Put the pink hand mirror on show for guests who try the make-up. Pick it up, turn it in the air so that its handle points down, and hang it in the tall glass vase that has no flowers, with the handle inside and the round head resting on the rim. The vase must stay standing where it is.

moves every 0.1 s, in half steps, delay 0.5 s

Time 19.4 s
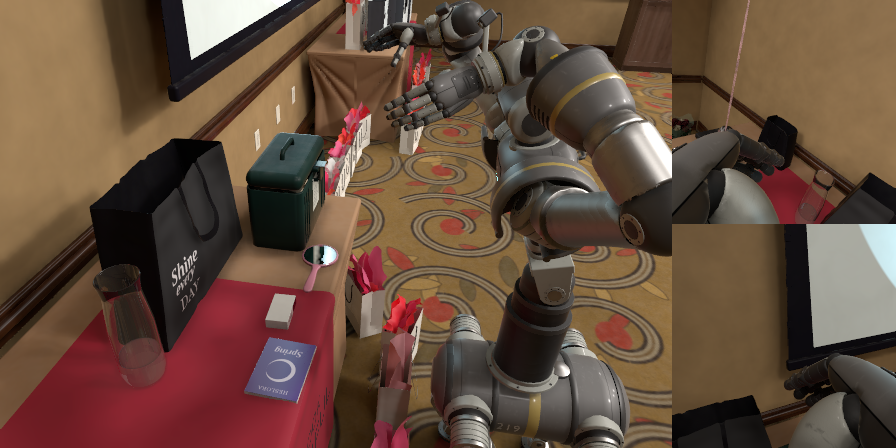C532 R522570546429561466441475577081t513490603i518589604m503590605r489590602l476588586e585583613 L525566450437554555565498576081t513510603i518411604m503411605r489410602l476412586e593576377

hold
Lm500501500
Li498500500m500516499r500509501l500502501
Li496500500m500537488r500536496l502520506
Li496500500m501546468r502553473l505545497
Li497500500m502534463r502543457l506551473
Lr502519463l503531461
Ll501509471
Lm500501495l501500489
Lm500500496r500500496l501500495
Lr500500498l501500498e510496502
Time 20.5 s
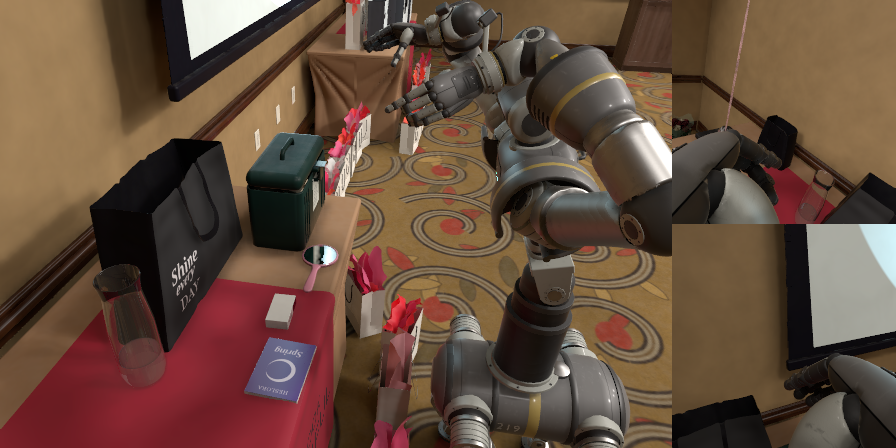C532 R522570546429561466441475577081t513490603i518589604m503590605r489590602l476588586e585583613 L525566450437554555565498576064t513510603i514411604m504456583r490458587l480448589e593576377

Lr500500498l500500498e528490507
Ll500500499e541486509
Le543486512
Lt500499500i500501500r500499499e542486513
L495502494t500495501i500504501
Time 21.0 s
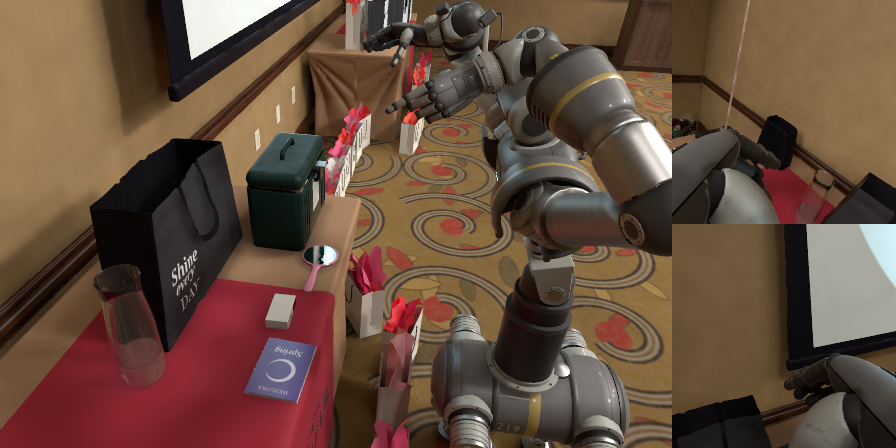C532 R522570546429561466441475577081t513490603i518589604m503590605r489590602l476588586e585583613 L525566450437554555565498576061t513511603i513411604m505463563r491467557l482468552e593576377

L489504488501500499500t500493501i500507501
L480508478504500499500t500491497i500509496
L469512469506498497500t500490492i500510492e471532477
L458518457507498496500t500489488i500510488e462542473
L447526448509498495500t500490489i500509490
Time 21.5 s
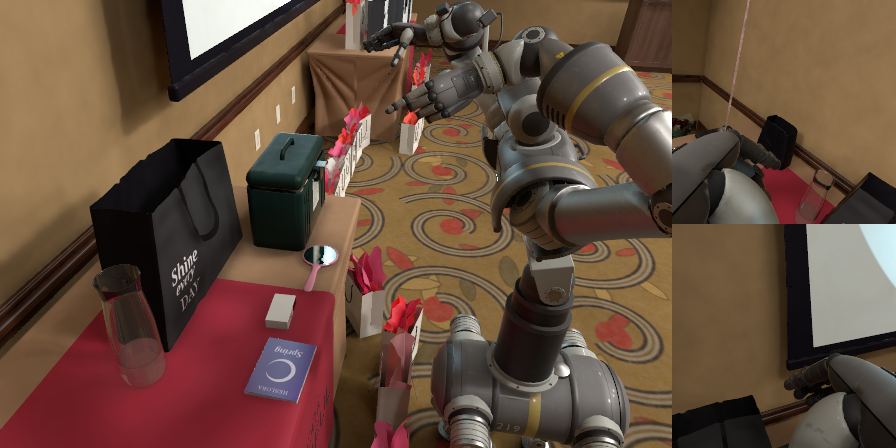C532 R522570546429561466441475577081t513490603i518589604m503590605r489590602l476588586e585583613 L525566450437554555565498576059t513510603i513412604m505463563r492466556l482467550e603572380

L439532442510498496500t500493499i500506499m500500499l500500499
L433540442509500495500t500500499i500499499m500500499l500499500
L430550447509500492500t500499498i500500499m501500500l500499500
L431558451509500492500t500494498i501506498m500500499r500500499l500500499
L434564460506500492500t500501499i500499499m500500501r500501500l500501500
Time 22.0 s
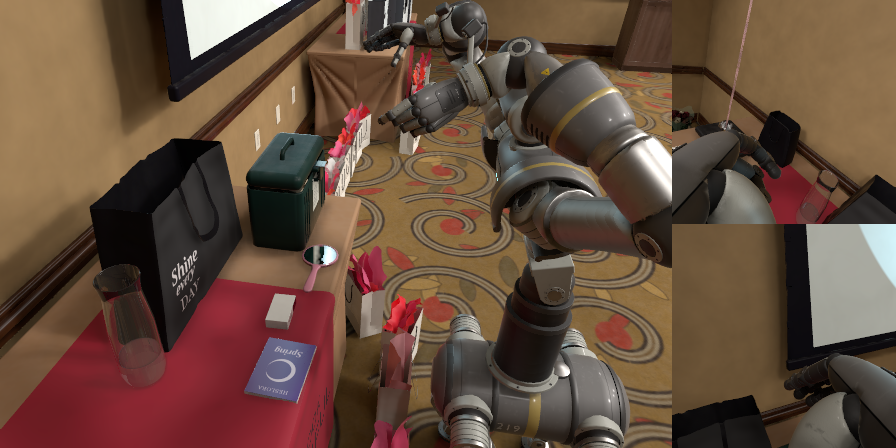C532 R522570546429561466441475577081t513490603i518589604m503590605r489590602l476588586e585583613 L517570442438553557564493576035t513494595i513429595m505463563r492466555l482467550e598579375

L435570470505502490500t500498499i500502499r500500501
L437576479502502490500t500502499i500498499m500500501r500500501e432586502
L438580486501504489500e433592510
L441584494501506489500i500499500e450574513
L445586504499506490500e471548510
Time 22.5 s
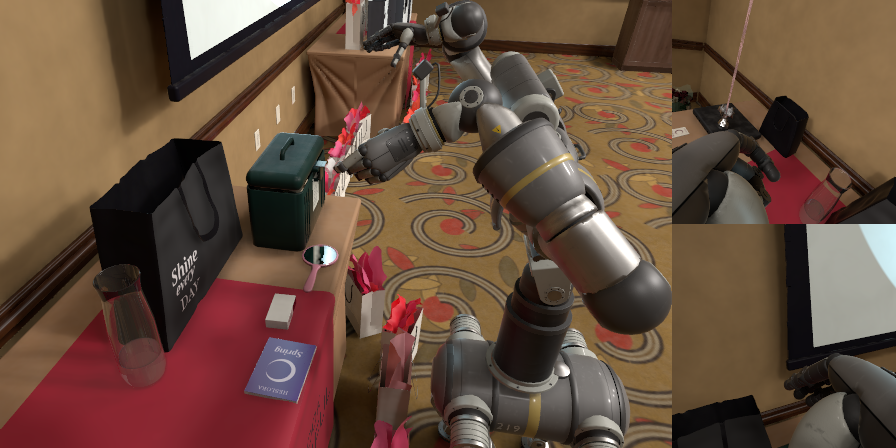C532 R522570546429561466441475577081t513490603i518589604m503590605r489590602l476588586e585583613 L498583427441552562563482575026t513487592i513434592m505463562r492466555l482467550e584599368

L451588515496508490500e475538512
L454586520496508490500
L456588529496510490500
L459588538495512488500
L464584544493512490500
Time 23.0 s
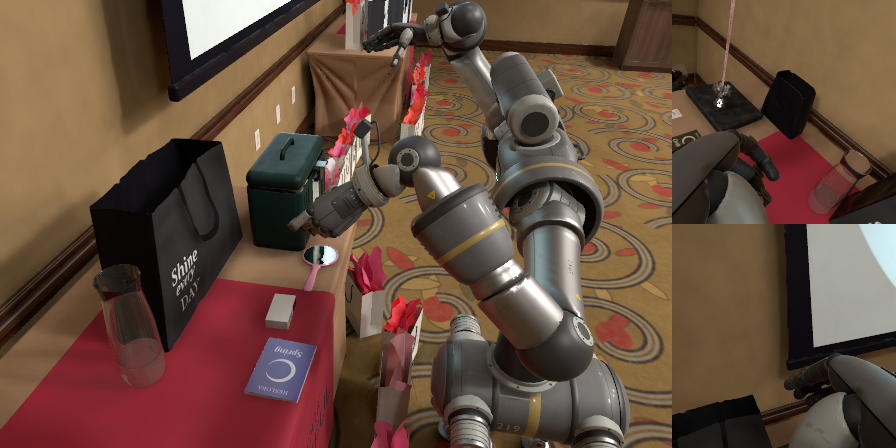C532 R522570546429561466441475577081t513490603i518589604m503590605r489590602l476588586e584583613 L481605423450556566564474572028t513489591i513433591m505463563r492466556l482468550e568621369

L469582550493512493500
L473582557492514494500
L476580560490516492500
L480576567490518492500
L487574572492518494500
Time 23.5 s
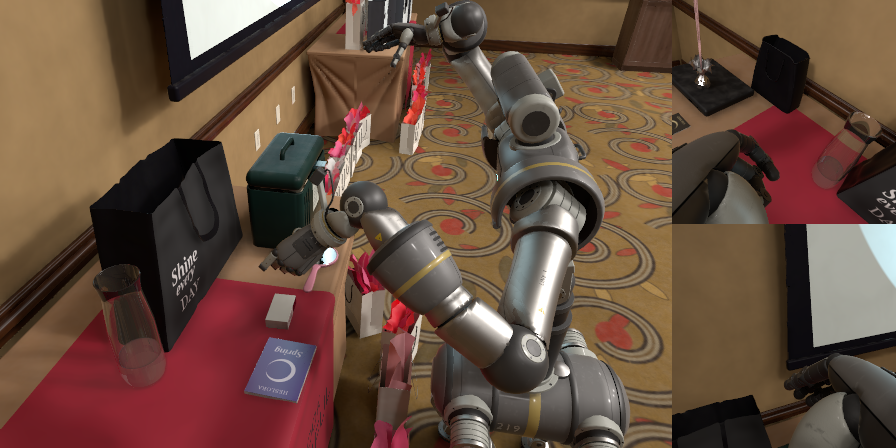C532 R522570546429561466441475577081t513490603i518589604m503590605r489590602l476588586e585583613 L470630431463564568568470566028t513489591i513433591m505463563r492466556l482468550e558634374

L491570576490518495500
L492566577489518497500
L498564581489520497500
L503562584487522498500
L506556587486522499500e469524550
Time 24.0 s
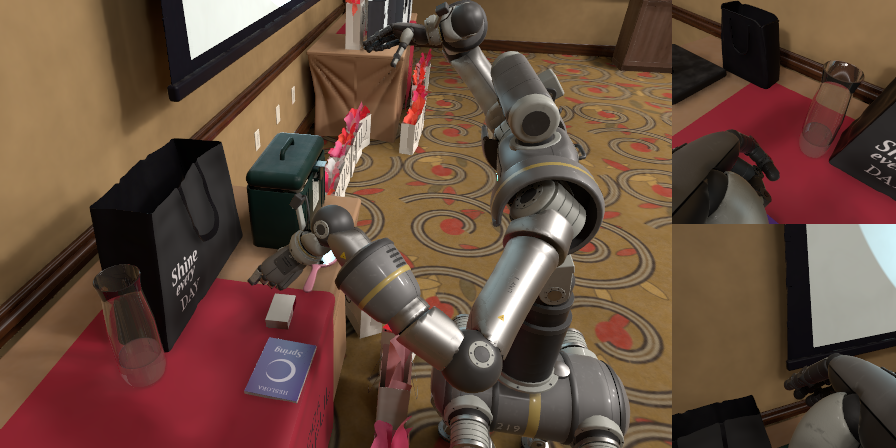C532 R522570546429561466441475577081t513490603i518589604m503590605r489590602l476588586e585583613 L463652448478571566576470558028t513489591i513433591m505463563r492466556l482468550e548647385

L511552590486522499500e471520551
L514550590487522501500
L518546591489524502500
L523542593486526502500
L524540595486526505500
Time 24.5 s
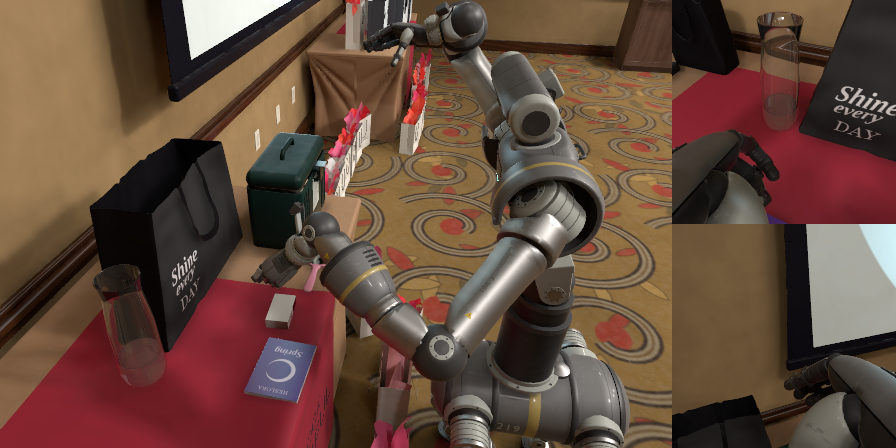C532 R522570546429561466442475577081t513490603i518589604m503590605r489590602l476588586e585583613 L463671470493579561585473545028t513489591i513433591m505463563r492466556l482468550e539657398

L530536595487526506500
L535532595485526508500e480508561
L538526595484526509500
L539524594484528509500
L542522594485528511500
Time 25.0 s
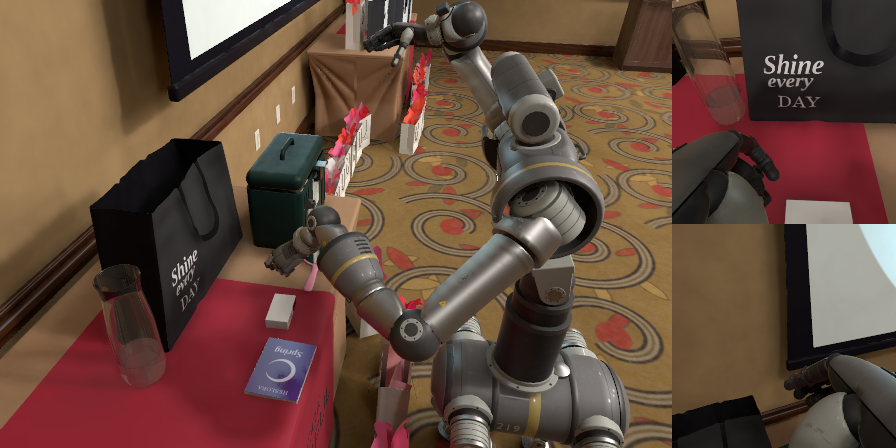C532 R522570546429561466442475577081t513490603i518589604m503590605r489590602l476588586e585583613 L468684496505587550594479527028t513489591i513433591m505463563r492466556l482468550e532663414

L544520593487528512500
L541522584487526512500e493500561
L533528572488524511500
L521536559490520509500
L511546547493514507500e501500537
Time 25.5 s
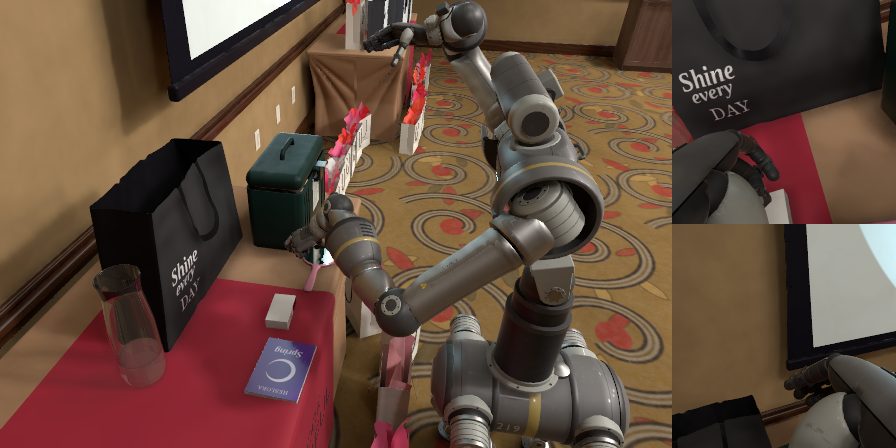C532 R522570546429561466441475577081t513490603i518589604m503590605r489590602l476588586e584583613 L478692522509593534599489504028t513489591i513433591m505463563r492466556l482468550e527666432

L497556532496508504500e502500526
L485562519500504503500e508508520
L480564510
L478560506
L481550503500500500500
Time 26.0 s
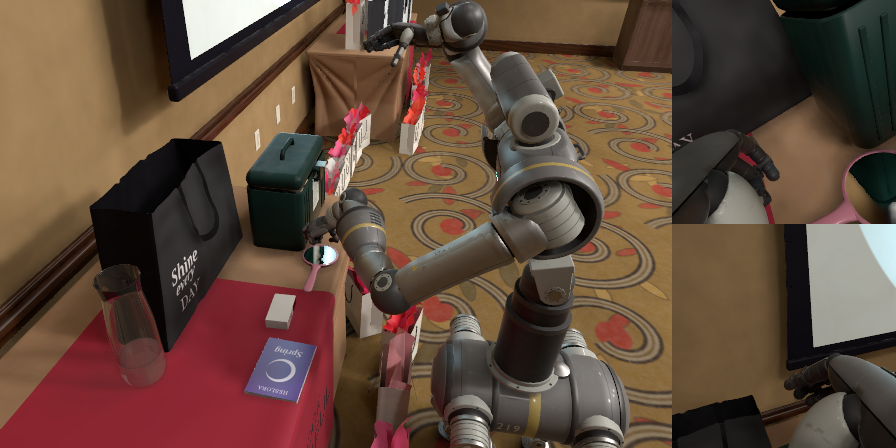C532 R522570546429561466442475577081t513490603i518589604m503590605r489590602l476588586e584583613 L487701542505597522598499482028t513489591i513433591m505463563r492466556l482468550e526668449

L486540502
L490528501
L493516501
hold
hold
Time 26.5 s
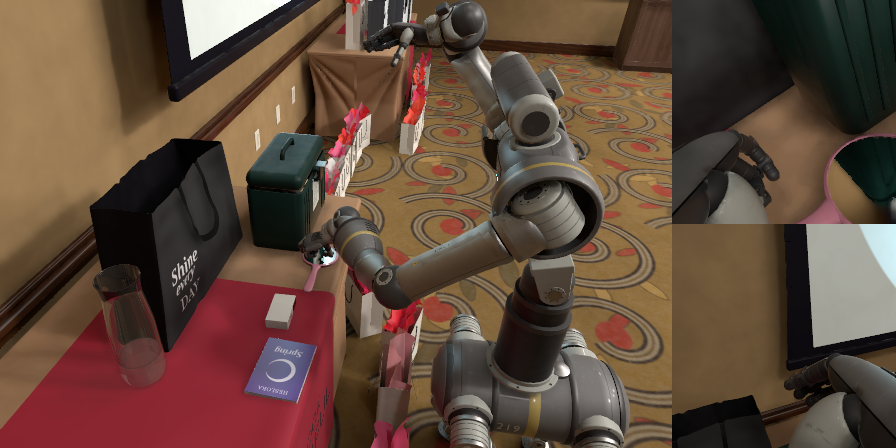C532 R522570546429561466441475577081t513490603i518589604m503590605r489590602l476588586e585583613 L482717546504598521598500480028t513489591i513433591m505463563r492466556l482468550e528670455

L500500500
hold
L500502500t500498500i500501500
L501506501t500494500i500505500
L503514506
L505524509i500505500
L505534509500498500500i500505500
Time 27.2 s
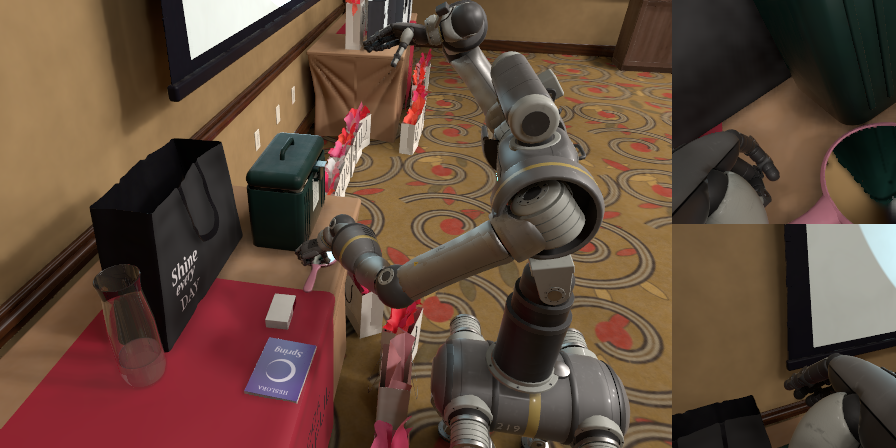C532 R522570546429561466441475577081t513490603i518589604m503590605r489590602l476588586e585583613 L480723546504598521598500480028t513489591i513433591m505463563r492466556l482468550e530671458

L503536506i501505500
L501532504t501499500i501505500
L501522501t501498499i501505500e501500507
L501514499t501496499i501505500
L499506499t500496500i500505500
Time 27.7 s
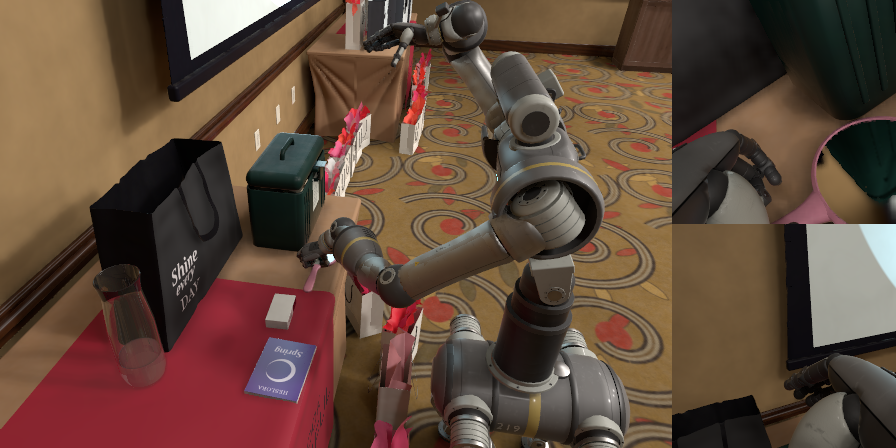C532 R522570546429561466441475577081t513490603i518589604m503590605r489590602l476588586e585583613 L481727548504598521598500480020t513483591i514438591m505463563r492466556l482468550e531672459

Lt500496500i500505500
Lt500496500i499500500
Lt500496500
Lt500496498i501506497m500500499r500500499l501499499
Lt501490495i503514493m500500497r500500497l501499498
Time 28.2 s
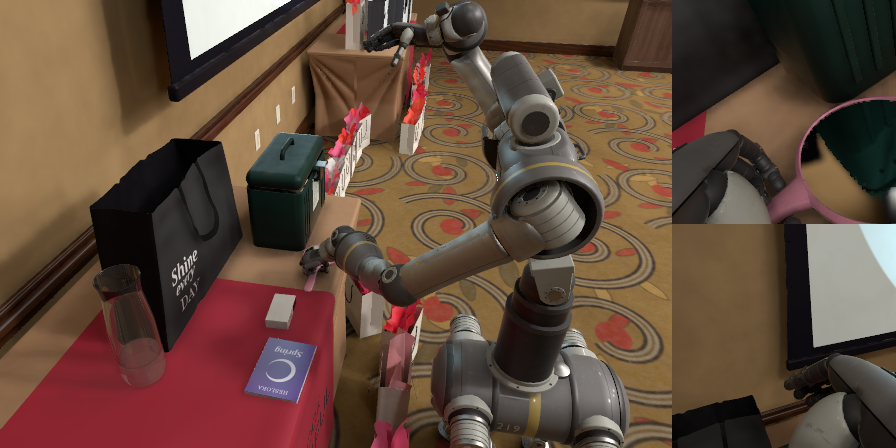C532 R522570546429561466441475577081t513490603i518589604m503590605r489590602l476588586e585583613 L481733548504598521598500481013t514480590i515446592m505463563r492466556l482468550e532674462

Lt502484492i504518489
Li503516490m500500497r500500497l500500498
Lt502482492i502517490m500500497l500500498
Lr500500498
Lm500500497r500500498l501499498
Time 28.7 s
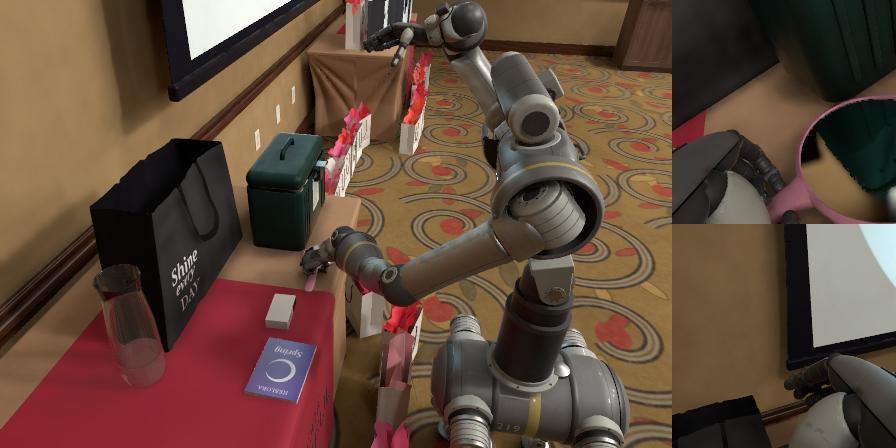C532 R522570546429561466441475577081t513490603i518589604m503590605r489590602l476588586e585583613 L482733548504598521598500480007t514476590i515449591m505463562r492466555l482467549e533674462

L500500500497502500500r500500498
L503500500493506501500
L504498502487512504500t502483491m500500498r500500498l500500498
L506496500483518505500
L507496502480522508500
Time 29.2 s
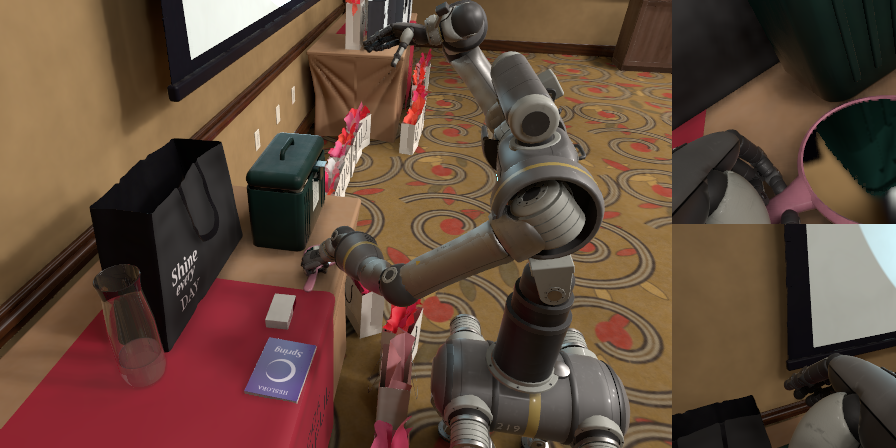C532 R522570546429561466441475577081t513490603i518589604m503590605r489590602l476588586e585583613 L482733548504598521598500480006t514475590i515450591m505463557r492466551l482467546e533674462

L507496502478524509500m500499498r500499499l500499499
L506496503478524509500
L504500504478524509500
L505500506478524512500
L505498506478524512500r500499499
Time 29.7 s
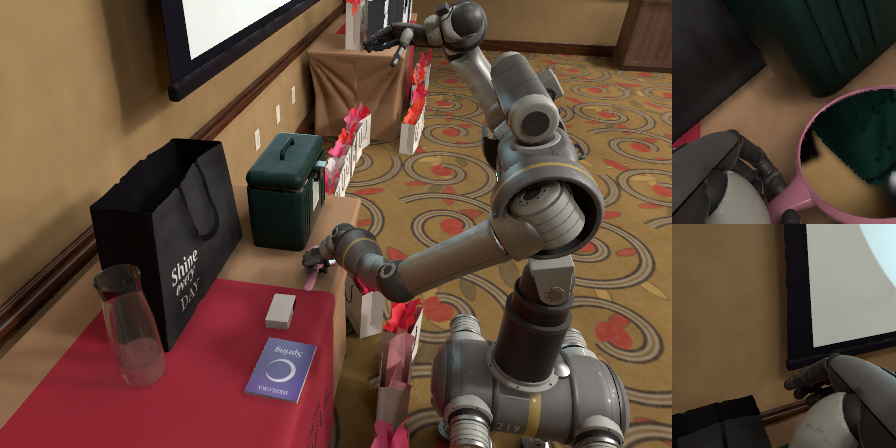C532 R522570546429561466441475577081t513490603i518589604m503590605r489590602l476588586e585583613 L482733548503600509595500470006t515475590i515450591m505463554r492466549l482466544e531672463

L504498507480524513500
L503500506481524515500
L502500509481524515500
L502500509481524515500
L501500510482524516500e495488515
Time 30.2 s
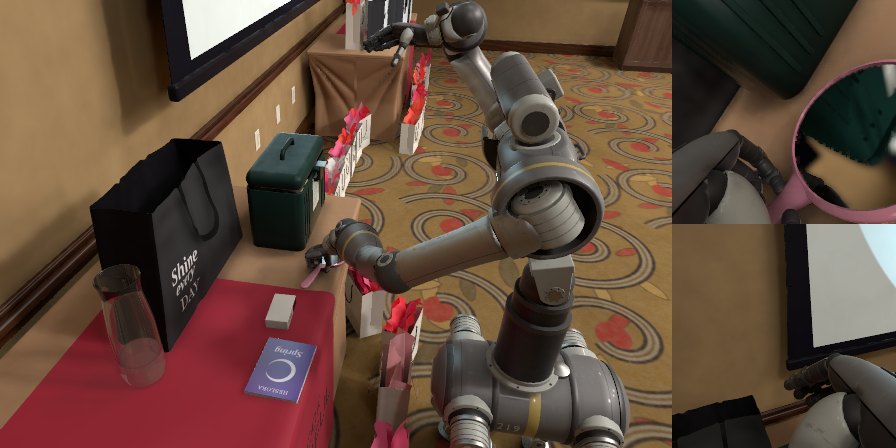C532 R522570546429561466441475577081t513490603i518589604m503590605r489590602l476588586e585583613 L484733549493599489586501449006t515475590i515450591m505462552r492465548l482465543e530669467

L501500510485522516500
L499498511485522516500
L498500510485522516500e510510508
L498500507490516512500e511512503
L500502503495510507500
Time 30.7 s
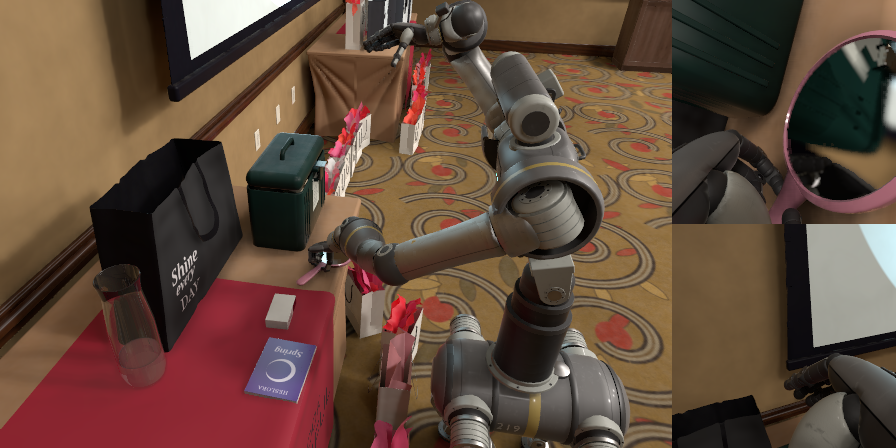C532 R522570546429561466441475577081t513490603i518589604m503590605r489590602l476588586e585583613 L484732550475593474572500430006t516475590i515450592m505462552r492465547l482465543e529666471

L500498503498504504500
hold
L500500500
hold
Lt500486493i503515491r499499500
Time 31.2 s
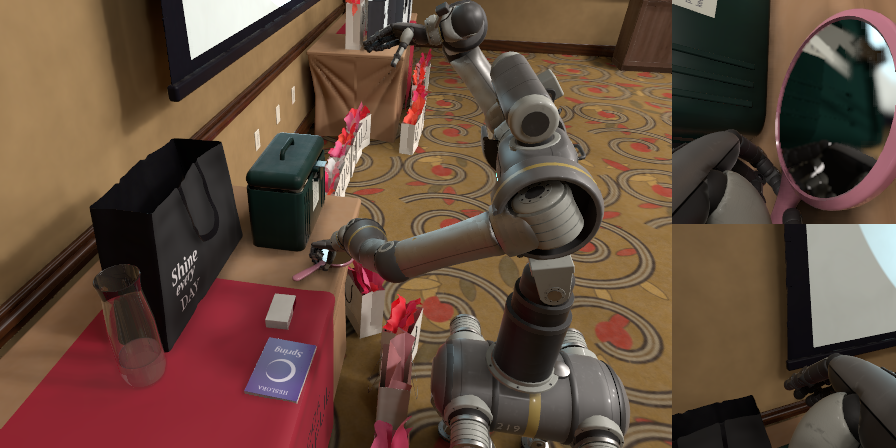C532 R522570546429561466441475577081t513490603i518589604m503590605r489590602l476588586e584583613 L483732552458586470558500419006t516475590i515450592m505462552r492465547l482465543e530667474

Lt500494498i501506497r500499500
L500498500t500501500i500501500r500501500
Li500499500r500501500
L500496500
L500488500501500501500t499501499i500500499
L500478500504500502500t499503500i500498499
L500462500510500505500t498507500i499493499m500501502r500500502l500500501
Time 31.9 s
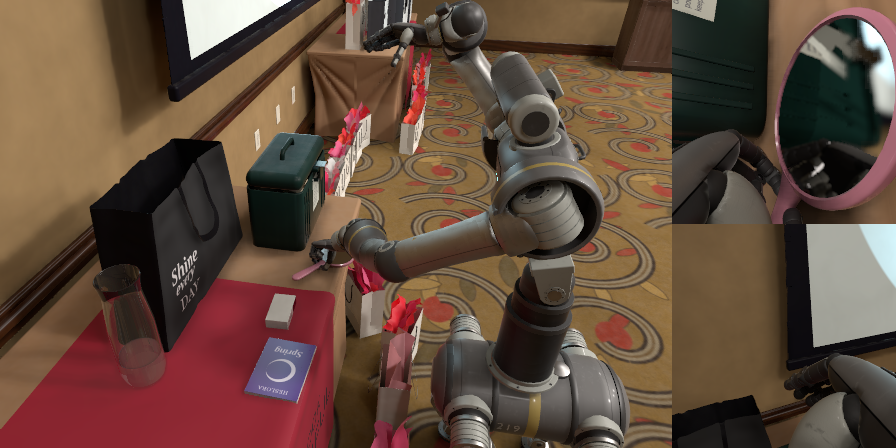C532 R522570546429561466441475577081t513490603i518589604m503590605r489590602l476588586e585583613 L483732553457585470557500418007t516475591i515450592m505462552r492464547l482465543e530667474

L500450497511500506500t498509501i499489499m500501506r500502503l500501503
L501456499510500505500t497509500i498489500m500502506r500501505
L501470499507500505500t499505500i499493500m500501506r500500503l500502504
L500484500t500501499m500500504r500501503l500500503
Lm500499503r500500502
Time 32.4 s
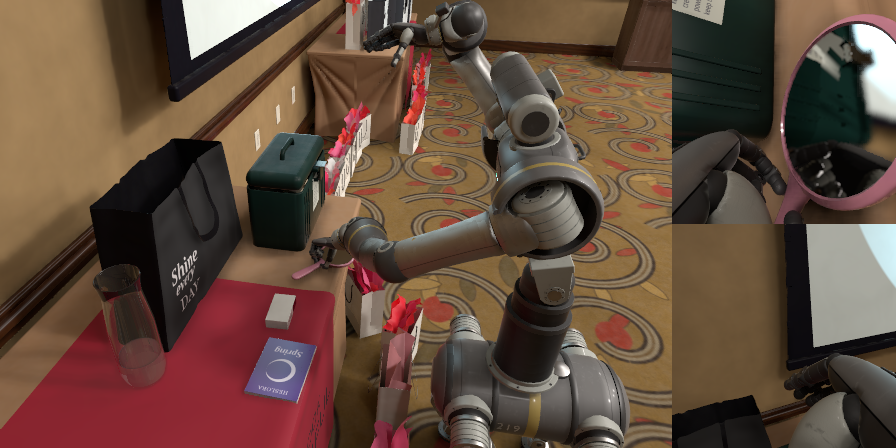C532 R522570546429561466441475577081t513490603i518589604m503590605r489590602l476588586e585583613 L483729553456585471557502418010t516478590i515448592m505462552r492465547l482465543e529666472

Lt500499500l500500501
Lr500500501l500500501
Lr500500501
Lt500501502i500498504m500500503r500500502
Lt501506509i500491511m499497517r500502510l501501503
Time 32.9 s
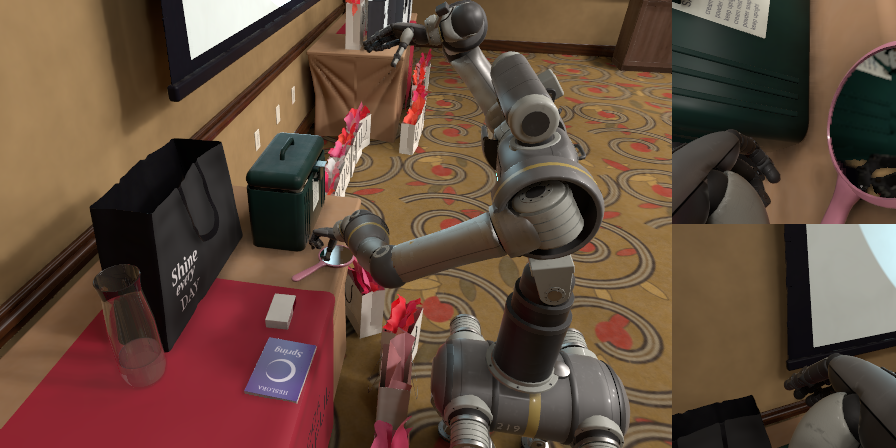C532 R522570546429561466441475577081t513490603i518589604m503590605r489590602l476588586e585583613 L483720553452585478557511419026t513488591i513435591m505464560r492466552l482467548e526665467

Lt501514512i502483512m498480535r499493532l501502519
Lt500520510i504482508m498461537r497464545l498484538
Lt499517504i504490503m499452524r498449536l493455535
Lt499509500i503496500m500467508r499455514l493449517
Lt499503499i501498499m500483500r500475500l495463499
Lr500488498l500484495
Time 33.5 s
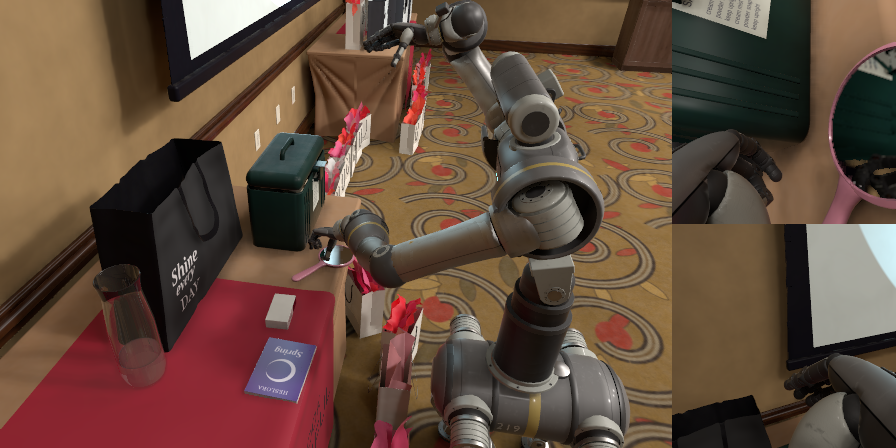C532 R522570546429561466441475577081t513490603i518589604m503590605r489590602l476588586e585583613 L483719553452585478557511419033t514491597i513427600m505463574r492469561l482467551e526664467

Lm500497500l501493497
Lt500495501i501500500m500502500r500500499l501500500
L506500500503500500500t500491501i500503500m500506500r500506500l501504502
L511498501506500503500t500488501i500506500m500509500r500509500l500506503
L523496501511500506500t500488500i500507499m500510500r500510500l500508504e501508486
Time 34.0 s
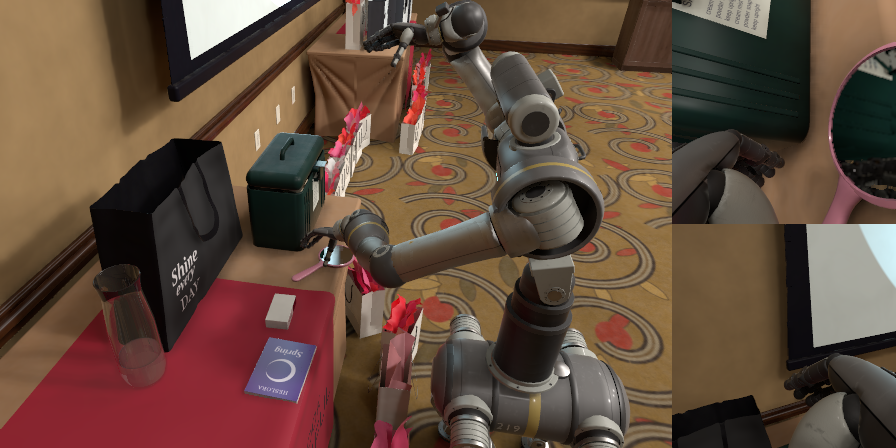C532 R522570546429561466441475577081t513490603i518589604m503590605r489590602l476588586e585583613 L483719553452585478557511419081t513510603i517413605m503412605r490414603l475416588e526664467

L532492503519498509500t500494500i500506499m500511500r500510500l500508503e505514479
L545492505525498512500t499495500i500506499m500510500r500506500l500508502
L556490505530500516500t499496500m500505500r500505500l500503501
L561490504532500517500i500504500m500503500r500504500l500503500
L561490507532498517500t500495500m500501500e528536483
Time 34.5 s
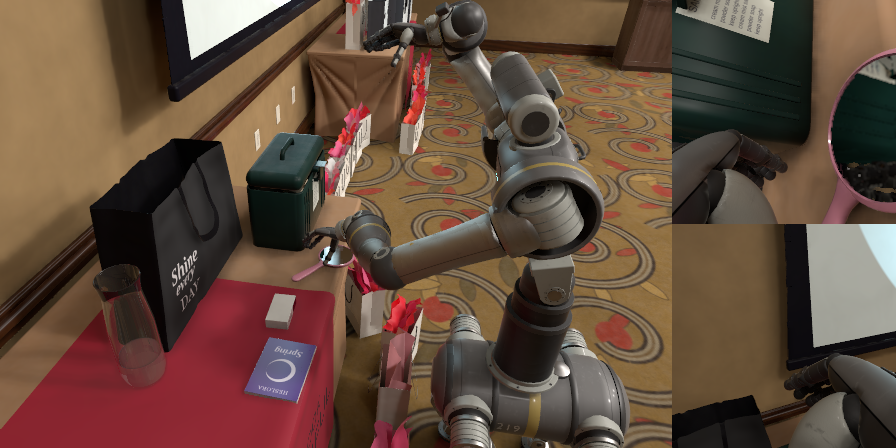C532 R522570546429561466441475577081t513490603i518589604m503590605r489590602l476588586e585583613 L484719553451585480557514419068t513500604i517420607m503418605r489418602l477418589e527665466

L561490507532498517500t500499500r500501500l501500500e527534489
L561490507533500519500i500501500m500501500r500501500l500499500e532536490
L559490506533500519500i500501500e536534495
L559490506532498517500l500501500e537532502
L558496507532498517500e536530507
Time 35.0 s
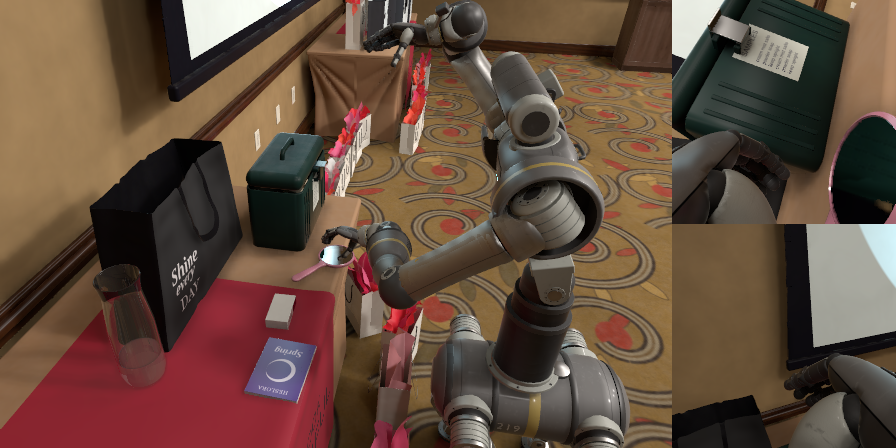C532 R522570546429561466441475577081t513490603i518589604m503590605r489590602l476588586e585583613 L498716555440580502554542427051t512492604i517428605m503429605r490428602l477428592e531673459

L552504507533500519500
L538516506533500519500
L527532503532498517500
L516548499532498517500
L506558500532500517500
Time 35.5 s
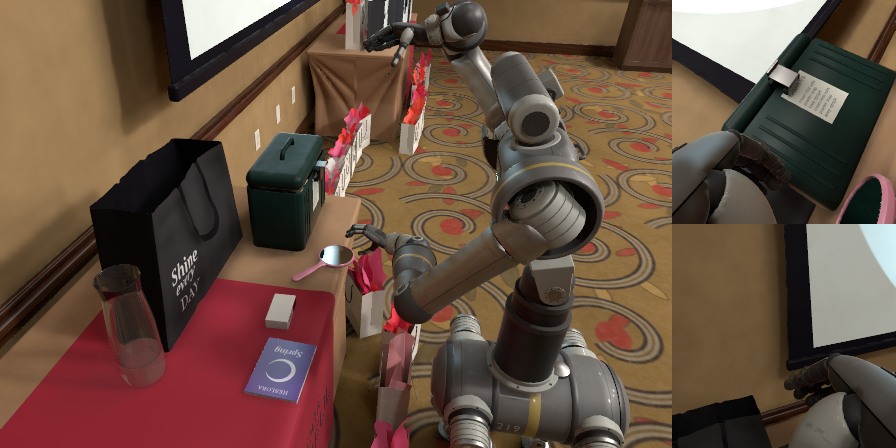C532 R522570546429561466441475577081t513490603i518589604m503590605r489590602l476588586e585583613 L514713558427564523545571446049t512491604i517430605m503430605r490430602l477428592e540682457

L501556501529500514500e555520545
L500548500525500512500e560518545
L501534499517500509500e548510538
L501522499510500505500e531504526
L499512499
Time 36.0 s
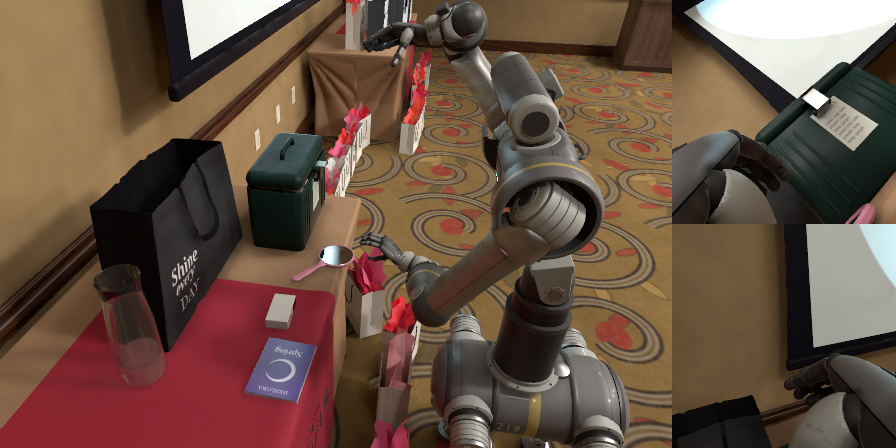C532 R522570546429561466441475577081t513490603i518589604m503590605r489590602l476588586e585583613 L522721559417541539531591472048t512491604i517430605m503430605r490430602l477428592e551690462

hold
hold
L493500501t500499500i500501500m500501500r500501500l500501500
L486500505t500495500i500504500m500504500r500505500l500504500e504500507
L473498511i500505500m500505500l500505500e506498516
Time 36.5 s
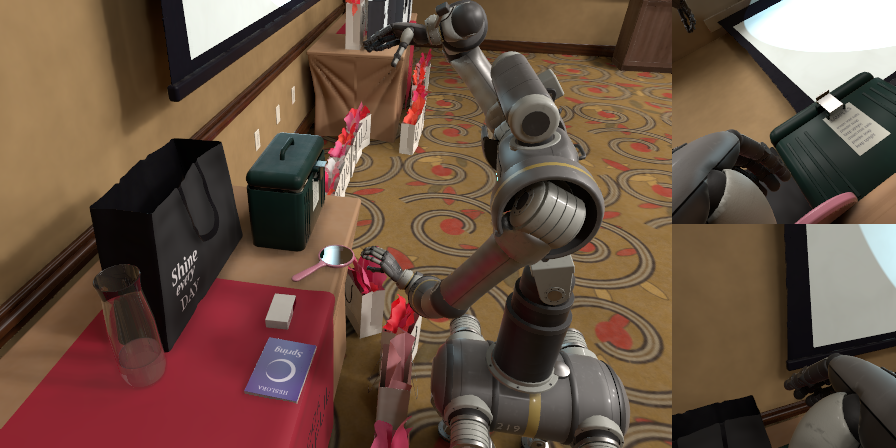C532 R522570546429561466441475577081t513490603i518589604m503590605r489590602l476588586e585583613 L523730559414526545523597488048t512491604i517430605m503430605r490430602l477428592e564693473

L461500514t500495500i500505500m500505500r500505500l500504500e502492526
L457500515t500496500i500505500m500505500r500505500l500504500e496486534
L458500514500498500500t500496500i500505500m500505500r500505500l500505500e495484537
L470500511t500496500i500505500m500505500r500505500
L480500508t500496500i500505500m500505500r500505500l500505500
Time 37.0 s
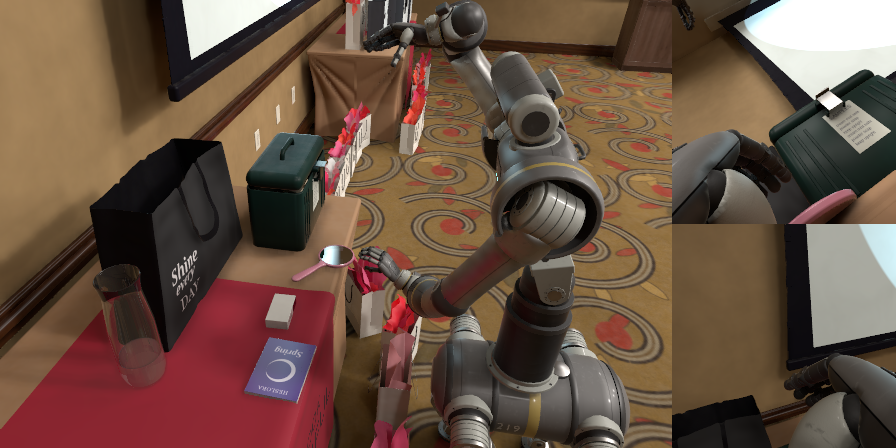C532 R522570546429561466441475577081t513490603i518589604m503590605r489590602l476588586e585583613 L520730560414526545523597488044t512489604i517432605m503432605r490432602l477431592e565693474

Lt500496500i500505500m500505500r500505500l500505500
Lt500496500i500505500m500505500r500505500l500505500
L500500500t500496500i500505500m500505500r500505500l500505500
Lt500496500i500506500m500505500r500505500l500505500
Lt500496500i500506500m500505500r500505500l500505500
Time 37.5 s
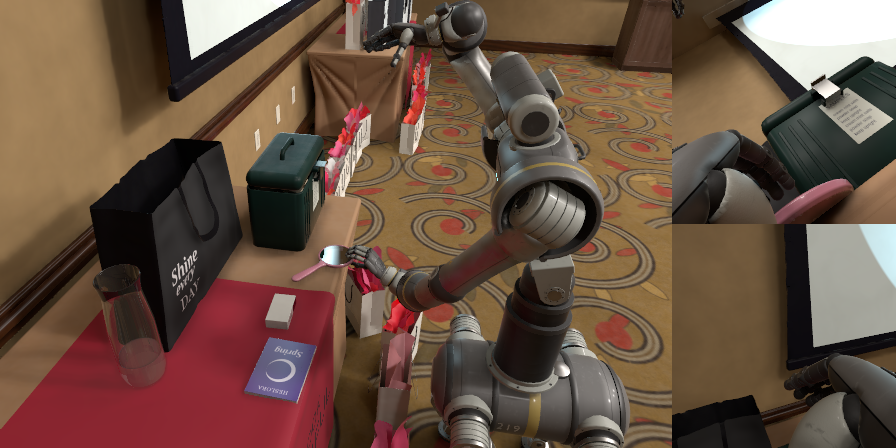C532 R522570546429561466441475577081t513490603i518589604m503590605r489590602l476588586e585583613 L510730563414526544523597488030t512482604i517440605m503440605r490440602l477438592e565690483

Lt500496500i500506500m500505500r500505500l500505500
Lt500495500i500506500m500505500r500505500l500506500
Lt500501500i500506500m500505500r500505500l500506500
Lt500498499i500502499m500501499r500506500l500506500
Lt501483495i500509496m500503498r500506500l501505500
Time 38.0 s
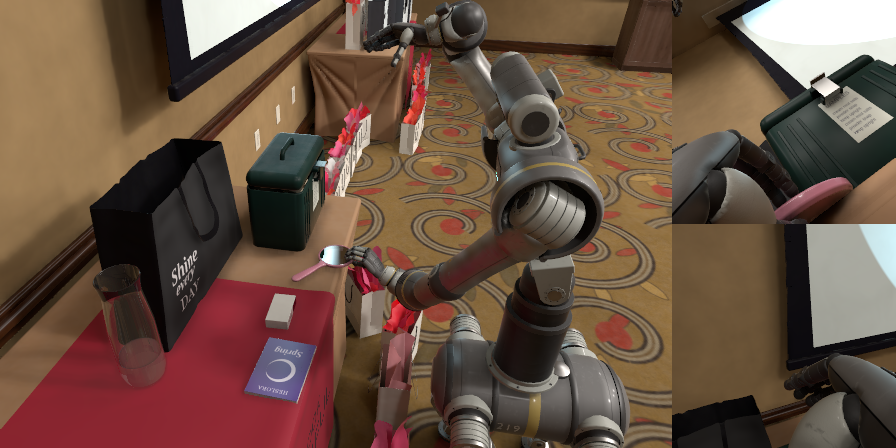C532 R522570546429561466441475577081t513490603i518589604m503590605r489590602l476588586e585583613 L509730563414526544523597488016t513477604i517448606m503448605r490448602l477446592e565689484

Lt504468486i499515492m500507496r500504498
L500498500501500501500t505461478i499520489m501510495r501507497
L500490500503500503500t505462479r502508496
L500478500504500507500t506463479i501520490
L500468500507500510500
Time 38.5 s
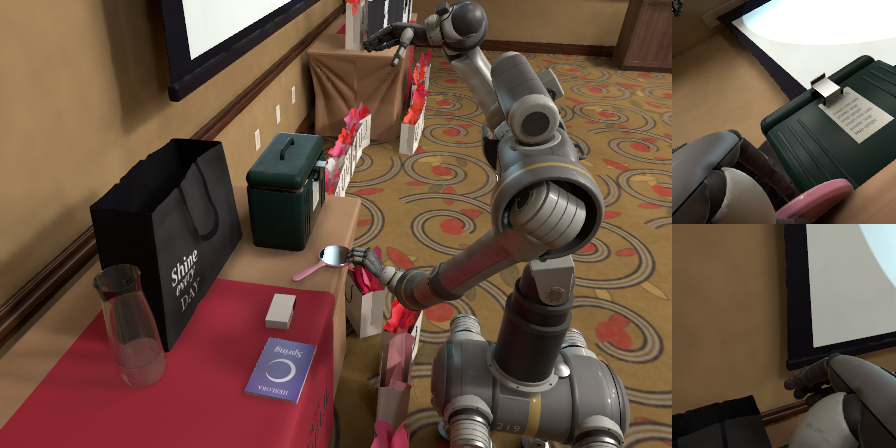C532 R522570546429561466441475577081t513490603i518589604m503590605r489590602l476588586e585583613 L509730563414526544523597488010t513476605i517453606m503453605r489455603l476455592e565689484

L499452499511500512500t505464480i499521490
L497438494514498512500
L492426488517496506500t503466481i498524488m499511495
L489418485517496501500
L484410479519494497500t500468482i498526486m500511494
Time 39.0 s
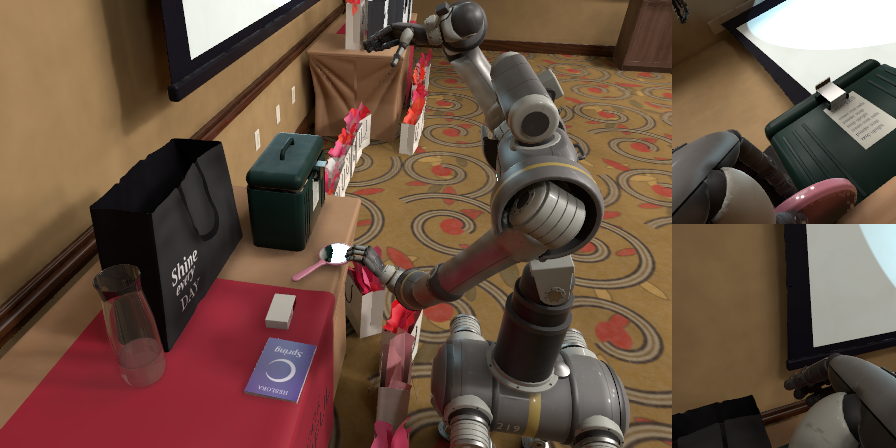C532 R522570546429561466441475577081t513490603i518589604m503590605r489590602l476588586e585583613 L509727563413521544519598490006t513472604i517454605m505453605r490455603l477457592e564689483

L479408474520492490500
L472408466522492488500t498469483i498528485m502509495r500503499
L467414457522494488500
L461422449523494487500e471490453
L456428440523492487500t497469483e471490453
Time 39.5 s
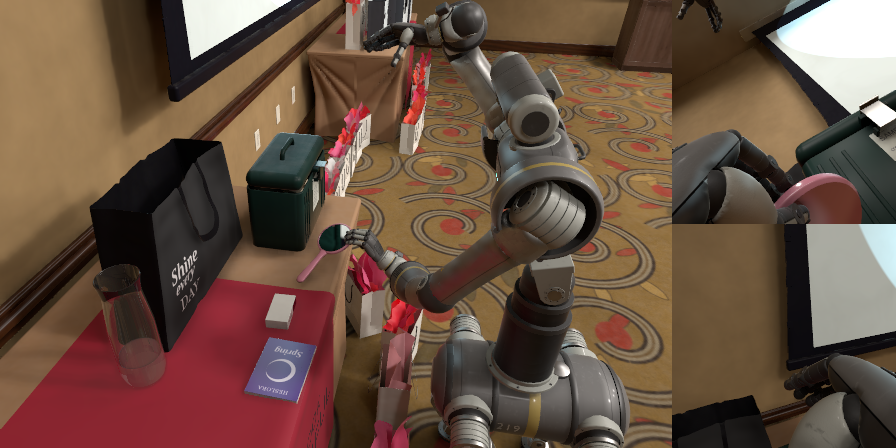C532 R522570546429561466441475577081t513490603i518589604m503590605r489590602l476588586e585583613 L507707561411511544514599504004t518469603i518451607m502455605r490458602l477457592e556689473

L452432438522492488500e477490454
L451434437520492487500e479490457
L451432437520492487500t496469483r500503498
L451434437522492488500
L449434435523492487500
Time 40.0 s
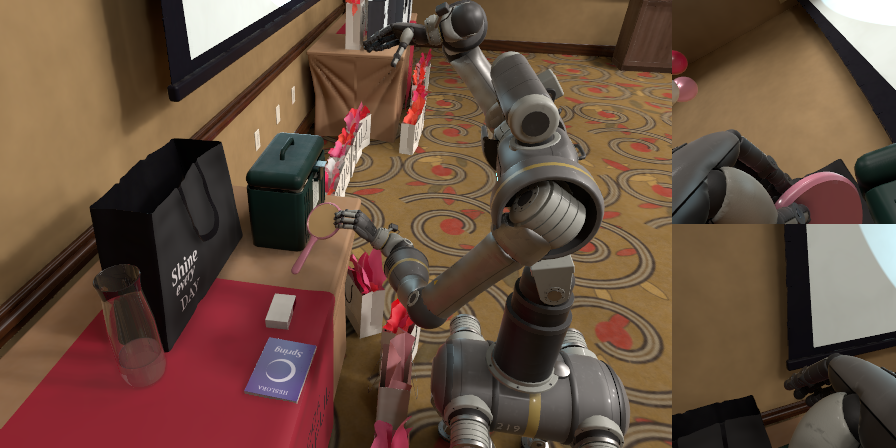C532 R522570546429561466441475577081t513490603i518589604m503590605r489590602l476588586e585583613 L498684549409513540525593525004t518470603i517451607m504455605r490459602l477457592e548688460

L449434435523492487500t495469483e482484468
L452432435522492488500e479480471
L452432435520492487500e480480475
L451434437522492485500e481480479
L451434437520492487500t494469483e480478483
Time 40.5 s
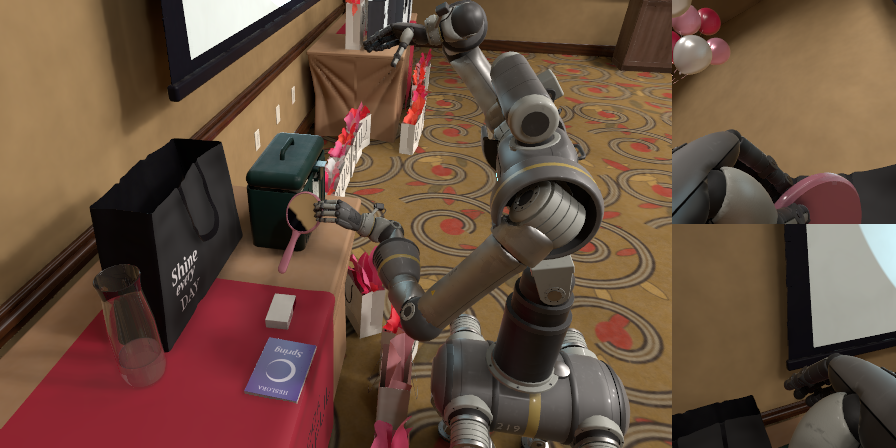C532 R522570546429561466441475577081t513490603i518589604m503590605r489590602l476588586e584583613 L484666531409518537534582546004t517470603i517451607m504455605r489459601l477457592e543685448

L449434435520492487500e478476485
L449432435523492487500e476474489
L451432434523492487500e475472490
L452432435520492487500e472470493
L451434437520492487500e472466496
